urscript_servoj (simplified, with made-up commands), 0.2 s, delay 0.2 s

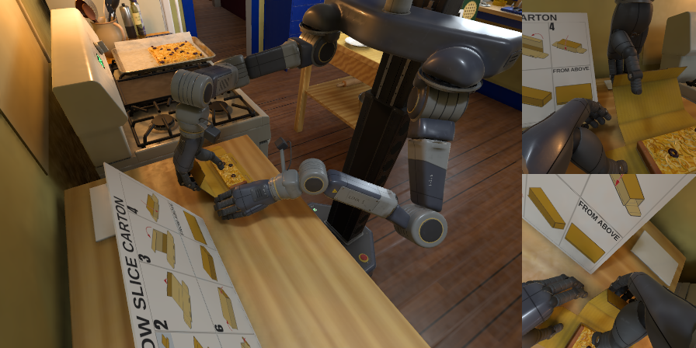R joints 4 85 -64 50 62 -100 43, 581 -32 996, -48 2 -88, 88 -4 -48, 64, tips 15 8 125, 21 87 125, 4 87 125, -13 87 121, -27 87 110. L joints 45 38 -77 103 28 -47 54, 540 16 926, 19 -61 -77, -97 0 -24, 70, tips 16 -4 124, 21 -89 126, 4 -90 125, -12 -90 122, -27 -90 109. Torso joints 559. Base. Camera 756 466 1499, -41 -59 -69, -83 55 2
right: servoj([0.0764, 1.4775, -1.1138, 0.8806, 1.0866, -1.7479, 0.7467])
right: rq_move(84)
right: set_thumb([0.015, 0.008, 0.125])
right: set_index([0.021, 0.087, 0.125])
right: set_middle([0.004, 0.087, 0.125])
right: set_ring([-0.013, 0.087, 0.121])
right: set_little([-0.027, 0.087, 0.110])
left: servoj([0.7875, 0.6644, -1.3362, 1.7996, 0.4958, -0.8275, 0.9359])
left: rq_move(68)
left: set_thumb([0.016, -0.004, 0.124])
left: set_index([0.021, -0.089, 0.126])
left: set_middle([0.004, -0.090, 0.125])
left: set_ring([-0.012, -0.090, 0.122])
left: set_little([-0.027, -0.090, 0.109])
set_torso([0.559])
set_base([0.000, 0.000, 0.0000])

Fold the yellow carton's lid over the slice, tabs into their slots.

right: servoj([0.1067, 1.4800, -1.0771, 0.9967, 1.1521, -1.8803, 0.8277])
right: rq_move(85)
right: set_thumb([0.015, 0.007, 0.125])
right: set_index([0.021, 0.086, 0.125])
right: set_middle([0.004, 0.086, 0.125])
right: set_little([-0.027, 0.089, 0.109])
left: servoj([0.7901, 0.6445, -1.3479, 1.7854, 0.4661, -0.8041, 0.9284])
left: rq_move(67)
left: set_thumb([0.006, -0.004, 0.124])
left: set_index([0.021, -0.090, 0.126])
left: set_little([-0.027, -0.091, 0.109])
